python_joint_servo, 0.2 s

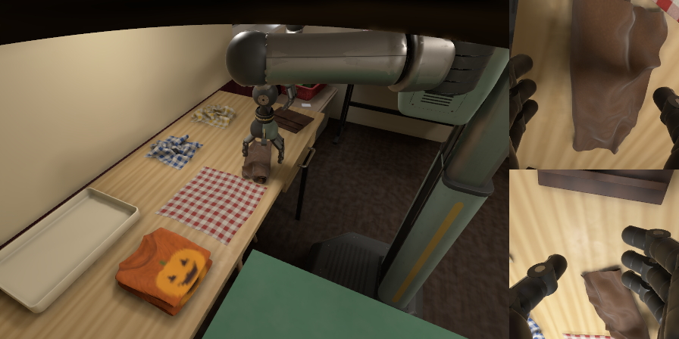R joints 106 31 -122 108 -62 -2 -13, 530 -165 922, 14 -1 -99, -99 3 -15, 48, tips 0 -34 145, 23 32 146, 0 32 147, -23 32 146. L joints 90 26 -113 103 -64 -6 5, 482 97 847, 2 -5 -100, 95 32 0, 106, tips 0 64 145, 23 -60 147, 0 -60 147, -23 -61 147. Torso joints 765. Base. Camera 173 842 1446, 32 -70 -64, -91 -42 1
right.servo_j([1.852, 0.545, -2.122, 1.891, -1.089, -0.042, -0.235])
right.gripper.move(0.048)
right.move_thumb(0.000, -0.034, 0.145)
right.move_index(0.023, 0.032, 0.146)
right.move_middle(0.000, 0.032, 0.147)
right.move_ring(-0.023, 0.032, 0.146)
left.servo_j([1.572, 0.453, -1.973, 1.802, -1.122, -0.101, 0.079])
left.gripper.move(0.106)
left.move_thumb(0.000, 0.064, 0.145)
left.move_index(0.023, -0.060, 0.147)
left.move_middle(0.000, -0.060, 0.147)
left.move_ring(-0.023, -0.061, 0.147)
torso.move(0.765)
base.move(0.000, 0.000, 0.000)

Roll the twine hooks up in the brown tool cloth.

right.gripper.move(0.049)
right.move_ring(-0.023, 0.032, 0.147)
left.servo_j([1.571, 0.402, -1.971, 1.767, -1.149, -0.089, 0.101])
left.gripper.move(0.098)
left.move_thumb(0.000, 0.058, 0.145)
left.move_index(0.023, -0.055, 0.147)
left.move_middle(0.000, -0.055, 0.147)
left.move_ring(-0.023, -0.056, 0.147)
